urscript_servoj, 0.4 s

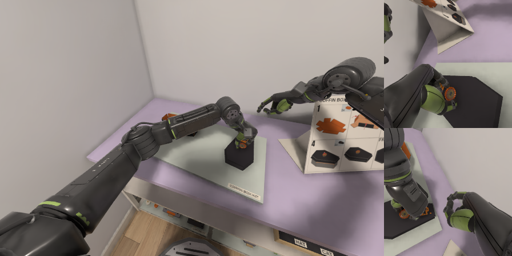R joints 92 56 -71 98 -98 75 -162, 541 -243 182, 0 0 -100, 91 42 0, 0, tips 33 78 95, 29 110 121, 5 41 64, -10 38 59, -22 37 54. L joints 75 0 -70 72 69 -66 1, 509 -159 54, -1 -1 -100, -41 91 0, 15, tips 15 -25 125, 15 -66 127, 6 -44 74, -10 -41 66, -21 -39 59. Torso joints 287. Base. Head 8 41. Camera 106 9 484, 74 10 -66, 14 -99 0
servoj([1.5987, 0.9694, -1.2383, 1.7042, -1.7076, 1.3032, -2.8324]) # right
rq_move(255) # right
set_thumb([0.033, 0.078, 0.095]) # right
set_index([0.029, 0.110, 0.121]) # right
set_middle([0.005, 0.041, 0.064]) # right
set_ring([-0.010, 0.038, 0.059]) # right
set_little([-0.022, 0.037, 0.054]) # right
servoj([1.3078, 0.0030, -1.2218, 1.2509, 1.2083, -1.1518, 0.0151]) # left
rq_move(216) # left
set_thumb([0.015, -0.025, 0.125]) # left
set_index([0.015, -0.066, 0.127]) # left
set_middle([0.006, -0.044, 0.074]) # left
set_ring([-0.010, -0.041, 0.066]) # left
set_little([-0.021, -0.039, 0.059]) # left
set_torso([0.287])
set_base([0.000, 0.000, 0.0000])
set_head([0.1376, 0.7194])

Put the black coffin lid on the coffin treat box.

set_index([0.029, 0.109, 0.122]) # right
set_middle([0.005, 0.040, 0.064]) # right
set_ring([-0.010, 0.037, 0.059]) # right
set_little([-0.022, 0.037, 0.055]) # right
servoj([1.3374, -0.0002, -1.2072, 1.2595, 1.2122, -1.1826, 0.0476]) # left
rq_move(255) # left
set_thumb([0.016, -0.039, 0.121]) # left
set_index([0.017, -0.052, 0.122]) # left
set_middle([0.006, -0.044, 0.070]) # left
set_ring([-0.010, -0.041, 0.061]) # left
set_little([-0.020, -0.039, 0.056]) # left
set_base([0.000, 0.000, 0.0002])
